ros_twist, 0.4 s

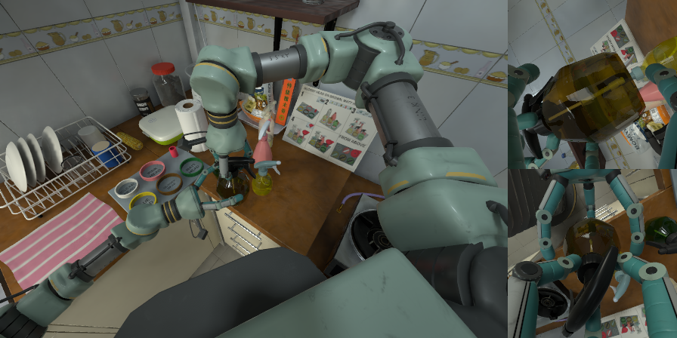R 431 -101 290, -1 0 -100, 87 -49 -1, 32, tips 0 -23 145, 20 13 147, -21 14 146. L 430 -91 210, 8 -100 0, 0 0 -100, 132, tips 0 74 147, 64 -37 146, -64 -37 147. Base. Head -22 49. Camera 100 -31 673, 61 -25 -75, -38 -92 0

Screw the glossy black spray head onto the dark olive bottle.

right_twist: {linear: {x: -0.001, y: 0.001, z: 0.000}, angular: {x: 0.00, y: 0.00, z: 0.00}}
right_gripper: {position: 0.017}
right_thumb: {thumb_x: 0.000, thumb_y: 0.000, thumb_z: 0.000}
right_index: {index_x: 0.000, index_y: 0.000, index_z: 0.000}
right_middle: {middle_x: 0.000, middle_y: 0.000, middle_z: 0.000}
left_twist: {linear: {x: 0.000, y: -0.002, z: 0.000}, angular: {x: 0.00, y: 0.00, z: 0.00}}
left_gripper: {position: 0.132}
left_thumb: {thumb_x: 0.000, thumb_y: 0.000, thumb_z: 0.000}
left_index: {index_x: 0.000, index_y: 0.000, index_z: 0.000}
left_middle: {middle_x: 0.000, middle_y: 0.000, middle_z: 0.000}
cmd_vel: {linear: {x: 0.000, y: 0.000}, angular: {z: 0.000}}
head: {pan: 0.00, tilt: 0.00}
